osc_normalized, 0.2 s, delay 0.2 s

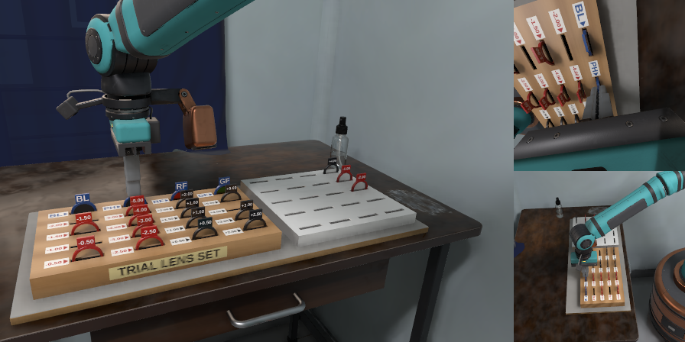R 698 252 73, 0 0 -100, 100 1 0, 2. Camera 68 317 338, 85 -39 -35, -40 -92 4

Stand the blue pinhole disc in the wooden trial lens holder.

[0.000, 0.000, 0.000, 0.000, 0.000, 0.000, 0.63]
